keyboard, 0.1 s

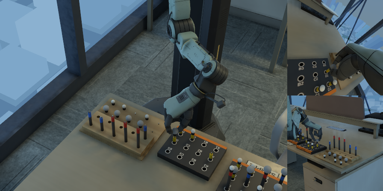R 119 1105 1001, -7 100 -2, -95 -7 -30, 7, tips 20 38 148, 21 74 150, 8 54 75, -14 51 67. Camera 1204, 0 68 73, 100 0 0

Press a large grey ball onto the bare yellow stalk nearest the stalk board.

> f1 x7
